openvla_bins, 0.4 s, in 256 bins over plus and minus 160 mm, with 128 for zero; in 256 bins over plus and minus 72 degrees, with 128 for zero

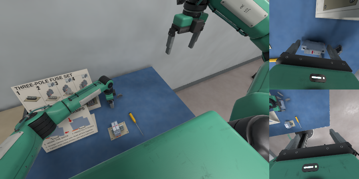R 193 -177 451, 0 64 77, 92 -31 26, 110. L -181 90 824, -1 64 77, -28 -74 62, 98. Base. Camera 724, 0 -64 -77

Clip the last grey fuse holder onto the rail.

128 128 128 128 128 128 255 128 128 128 128 128 128 134 128 128 128
